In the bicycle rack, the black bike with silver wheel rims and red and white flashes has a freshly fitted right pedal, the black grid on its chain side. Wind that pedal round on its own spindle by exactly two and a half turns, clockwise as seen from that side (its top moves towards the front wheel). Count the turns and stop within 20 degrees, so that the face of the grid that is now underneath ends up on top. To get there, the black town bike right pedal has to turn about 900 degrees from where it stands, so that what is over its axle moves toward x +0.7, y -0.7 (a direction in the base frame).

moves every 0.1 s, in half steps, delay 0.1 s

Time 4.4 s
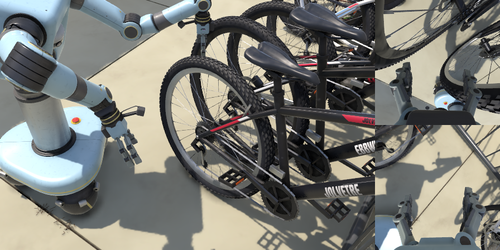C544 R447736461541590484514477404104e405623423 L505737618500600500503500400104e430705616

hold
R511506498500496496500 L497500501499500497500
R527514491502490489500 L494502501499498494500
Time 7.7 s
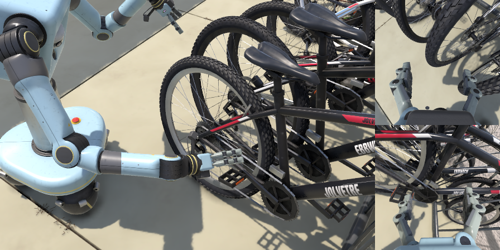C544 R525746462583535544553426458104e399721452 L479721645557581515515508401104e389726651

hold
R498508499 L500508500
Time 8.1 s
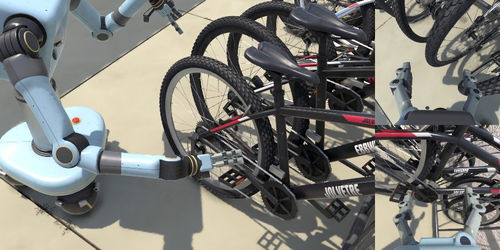C544 R525748462583535543553426458104e399721452 L480722645557581515515508401104e388726650

R498558499e499554494 L500556500e502550508
R500550500e499550494 L500552500500500500500e499548509
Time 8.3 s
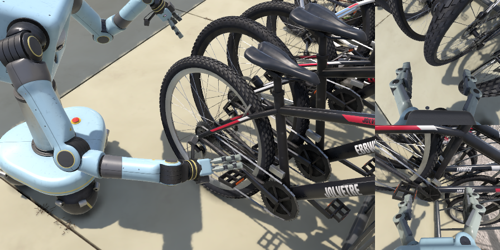C544 R525754462583536543553427458104e399725452 L479728645556582515515508401104e388730651

R500546500e499548494 L500544500e501544510
R502538501e498546492 L500538500e503540514
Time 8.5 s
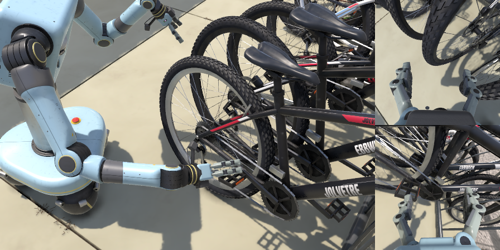C544 R524760462583536543553426458104e399731451 L479733645556582515515508401104e388735652

R502528501501500498500e498544489 L499530502501500498500e506538516
Re497536486 L500516500e513530518
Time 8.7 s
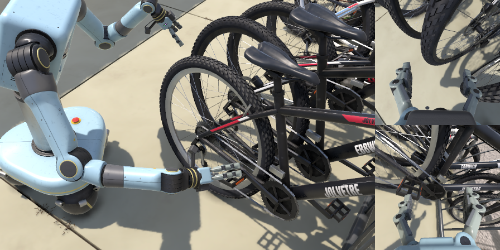C544 R525763462583536543553426458104e399735450 L479736645556582515515508401104e388739653

R500498500501500498500 L500500500
R500492500
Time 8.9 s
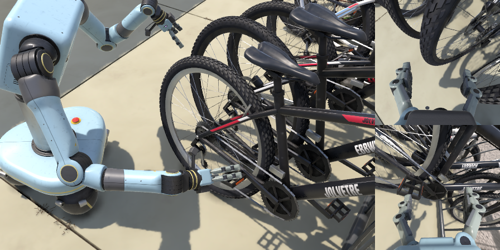C544 R525765462583535543553426458104e399740449 L480739645556581515515508401104e389743655

hold
hold
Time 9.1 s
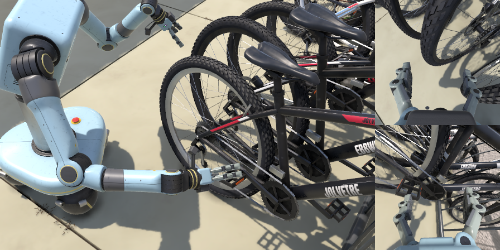C544 R525763462583534543552426458104e399740448 L480738645556581515515508401104e390743656

hold
R503512507
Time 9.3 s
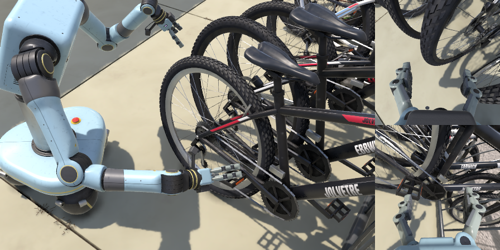C544 R525764462583534543553426458104e399740448 L480738645556581515515508401104e390743655

R510524514
R529520518
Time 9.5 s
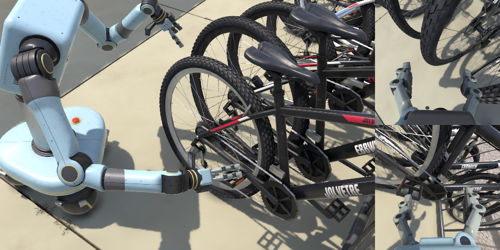C544 R525766463583534543553426458104e399740449 L480738645556581515515508401104e390743655

R546510517
R552506507
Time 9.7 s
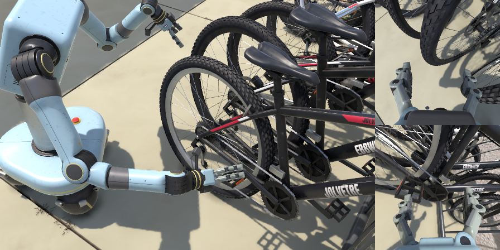C544 R529767465583534544553426458104e402741452 L480738645556581515515508401104e390743655

R547510497
R540518485
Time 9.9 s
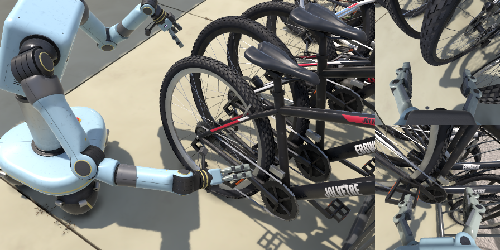C544 R535769466583534544553426458104e408740456 L480738645556581515515508401104e390743655

R531528477
R520538477
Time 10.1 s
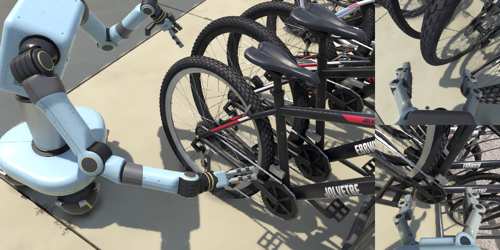C544 R539771464583534544553426458104e414737457 L480738645556581515515508401104e390743655

R509542482498502499500
R498546492
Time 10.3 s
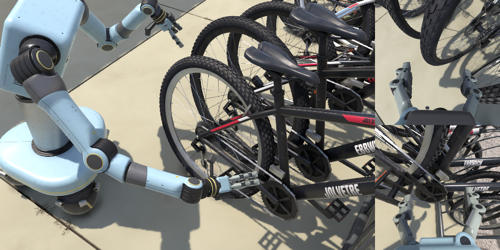C544 R540775462583534544553426458104e419735458 L480738645556581515515508401104e390743655

R487546501
R480542513500500500500
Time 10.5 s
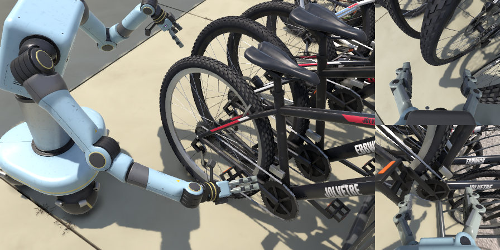C544 R540780461583534543552426458104e421733459 L480738645556581515515508401104e390743655

R473534520
R470522528
